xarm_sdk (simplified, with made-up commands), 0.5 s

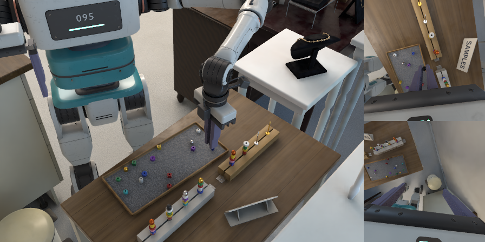R 425 -200 384, 0 0 -100, 0 -100 0, 128. L 469 273 115, 0 0 -100, 96 27 0, 12. Camera 1153 -35 966, -66 21 -72, 30 95 0
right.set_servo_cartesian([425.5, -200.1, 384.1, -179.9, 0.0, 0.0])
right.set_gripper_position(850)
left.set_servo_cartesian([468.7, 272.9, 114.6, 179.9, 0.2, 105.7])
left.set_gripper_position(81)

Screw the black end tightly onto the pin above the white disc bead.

right.set_servo_cartesian([425.5, -200.1, 384.0, -180.0, 0.0, -0.1])
left.set_servo_cartesian([478.6, 374.9, 113.2, 179.9, 0.0, 125.6])
left.set_gripper_position(51)
